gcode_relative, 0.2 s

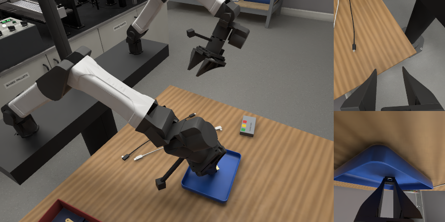R 635 -128 819, 45 56 -69, -77 64 1, 19. L 416 208 899, -24 -45 -86, -88 47 1, 54. Camera 778 -531 1413, -42 62 -66, 85 52 -6

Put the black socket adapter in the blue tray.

T1 G91 G1 X-0.3 Y0.0 Z-1.9 A0.1 B0.1 C-0.2 S9.0
T2 G91 G1 X0.0 Y0.0 Z0.0 A0.0 B0.0 C0.0 S53.4
